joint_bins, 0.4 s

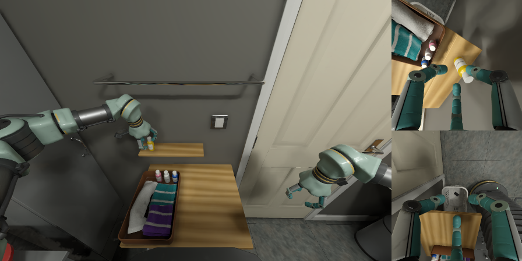R joints 80 79 -91 117 -128 93 42, 397 -424 183, 9 0 -100, -86 51 -8, 51, tips 0 -34 147, 29 17 146, -29 17 147. L joints 98 40 -99 87 -123 88 82, 629 249 277, 31 0 -95, 48 86 16, 42, tips 0 29 146, 25 -14 147, -25 -14 147. Torso joints 507. Base. Head 0 35. Camera 114 -1 709, 82 0 -58, 0 -100 0

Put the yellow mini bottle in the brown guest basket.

128 128 128 128 128 128 128 93 128 128 128 128 128 128 128 128 128 125 119 129 106 132 125 117 75 128 128 128 128 128 128 128 128 128 128 128 128 128 128 128
